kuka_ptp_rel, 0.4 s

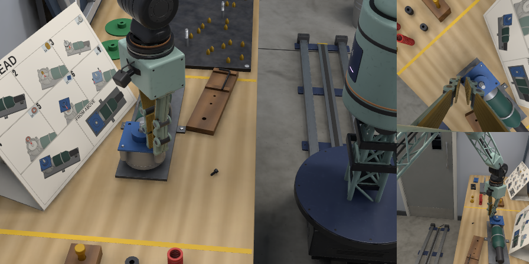R joints -42 45 93 0 41 1, 653 562 104, 0 0 -100, 65 -76 0, 15. Torso joints 164. Camera 485 1420 889, 7 -75 -66, -100 -9 0

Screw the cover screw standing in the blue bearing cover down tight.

PTP_REL {A1 -0.02, A2 0.03, A3 -0.08, A4 -0.08, A5 0.12, A6 -34.85}
